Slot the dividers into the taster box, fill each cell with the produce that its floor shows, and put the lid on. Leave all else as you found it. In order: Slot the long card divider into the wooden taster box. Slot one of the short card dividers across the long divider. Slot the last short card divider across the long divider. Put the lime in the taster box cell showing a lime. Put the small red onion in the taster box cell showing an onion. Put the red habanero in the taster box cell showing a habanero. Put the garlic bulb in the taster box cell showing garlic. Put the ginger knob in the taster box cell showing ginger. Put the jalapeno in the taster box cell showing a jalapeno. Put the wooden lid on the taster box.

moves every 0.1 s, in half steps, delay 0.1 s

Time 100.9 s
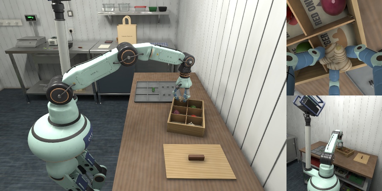C530 R559647496500600499459501591034t500476646i523513646m478513646e477567473

hold
hold
hold
hold
R498522501
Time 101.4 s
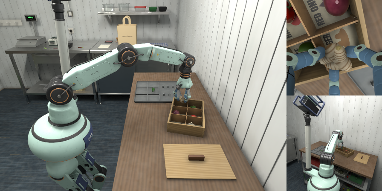C530 R560648496501600499459501591034t500476646i523513646m478513646e477568473

R498544501
R498548501
R500536500502500499500
R500528500
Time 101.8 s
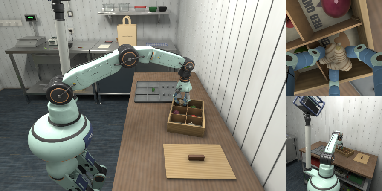C530 R559654496501600499459501591034t500476646i523513646m478513646e478570473

R500522500
hold
R500502500i493496498m505499499
hold
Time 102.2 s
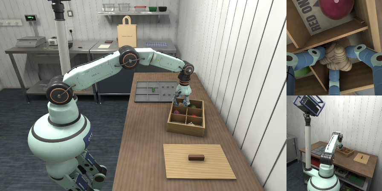C530 R559659496501600500459501591034t500476646i523513646m478512646e479572473

hold
Rt500502499i497498498m502500499
R501494502t500499500i501500500m500500499
R501470502t500498500i502501500m498501500
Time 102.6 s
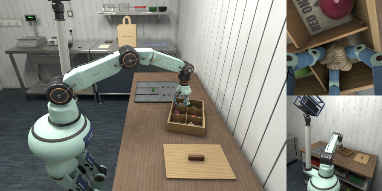C530 R559659496501600500459501591034t500476646i523513646m478513646e479571473

R496448505500502500500t500496500i504502500m496502500
R481442528500512500500i503502500m497502500
R465450554500522500500t500496500i501501500m498501500
R456470573498530501500
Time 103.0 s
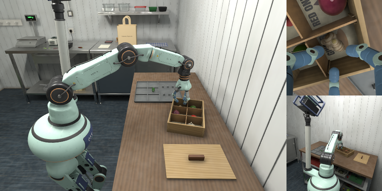C530 R559652497501600500461501592040t500473646i526515646m476514646e476567474

R450490582500532503500
R448498586501534502500
R447500584502534499500
R448500586500536500500m499501500
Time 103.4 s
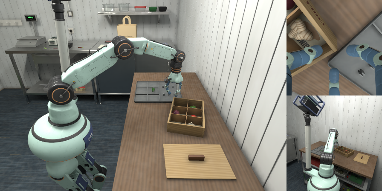C530 R547646515501600499485501599044t500470647i526515646m474515646e470560482

R448500586501536502500
R449500584501534502500
R448500583500534500500
R448500586500534500500
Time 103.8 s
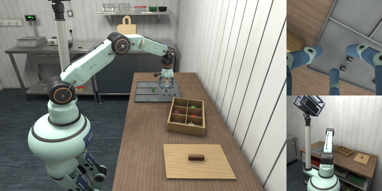C530 R536646534500600499512501599044t500470646i526515646m474515646e465558490

R448500586502534499500
R449500584503536500500
R450504582501536502500
R456518573500534500500
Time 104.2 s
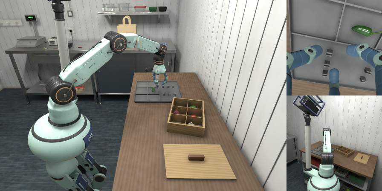C530 R526646550501600499534501594045t500470646i526515646m474515646e460559499

R464534557500530500500
R479544532501524502500
R494542512503516500500
R500528500502508499500
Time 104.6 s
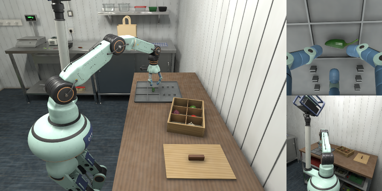C530 R517651564500600499555501583045t500470646i526515646m474515646e458564507

hold
hold
hold
R503512500500510500500t500496500i503502500m497502500
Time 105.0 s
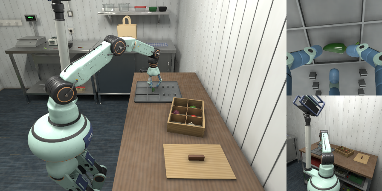C530 R516656565500600499560500580045t500470646i526515646m474515646e458565507

R501524502500520500500
R501528502500520500500
R500530500500516500500
R500530500
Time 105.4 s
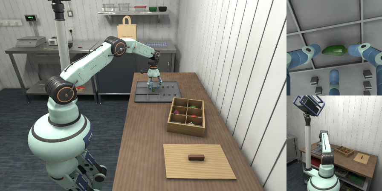C530 R516659565500600499567500574050t500467647i529517646m471517646e459567508

R500528500
R500518500
hold
hold
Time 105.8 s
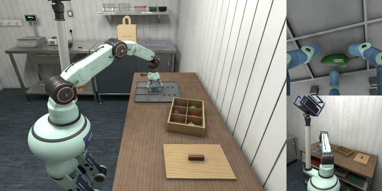C530 R516665565500600499571500571052t500466647i529517646m471517646e459569508

hold
Rt500505500i496497500m504498500
hold
Rt500505500m504498500
Rt500505500i496498500m504498500
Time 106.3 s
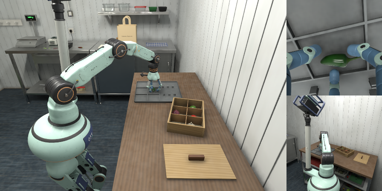C530 R516666565500600499571500571046t500470647i527515646m473516646e459569508

Rt500505500i496498500m504498500
Rt500505500i496498500m504497500
Rt500505500i496498500m504497500
Rt500505500i496498500m504497500
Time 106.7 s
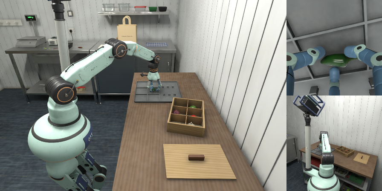C530 R516665565500600499571500571035t500475646i523513646m477514646e459569508

Rt500505500i496498500m504498500
Rt500505500i496498500m504498500
Rt500505500i498499500m504498500
Rt500505500i501500500m499500500
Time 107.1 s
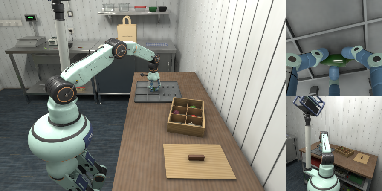C530 R516665565500600500571500571026t500481647i519511647m481511647e459569508

Rt500502499i495497498m504498498
Rt500505497i490495496m509495496
Ri490494496m510494496
Ri491496497
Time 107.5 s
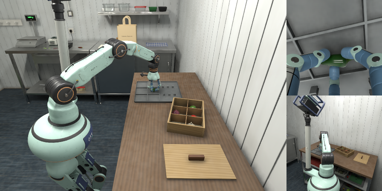C530 R516665565500600499571500571023t500484646i518510646m481511647e459569508

Ri492498497m510495496
Ri492499497
hold
R500484500m509496496
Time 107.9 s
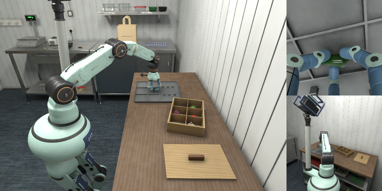C530 R516665565500600499571500571021t500484646i517509646m481510647e459569508

R498456501
R501430492500502500500i492499497
R506418474498504501500
R512430448500506503500
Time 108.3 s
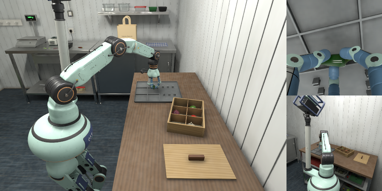C530 R516659565500600500571500571021t500484646i517509646m481510647e458565507

R519460419501510502500
R525486400500512500500i492499497
R526496394500512500500
R524500395498512501500
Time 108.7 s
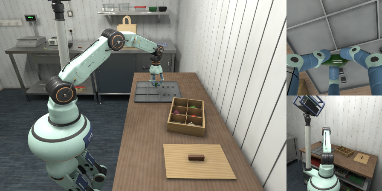C530 R520647551500600500575500566021t500485646i517509646m481510647e458554497

R523502393497512500500t500503499
R526502394499512498500
R524500395500512500500
R525500392498514501500i492499497
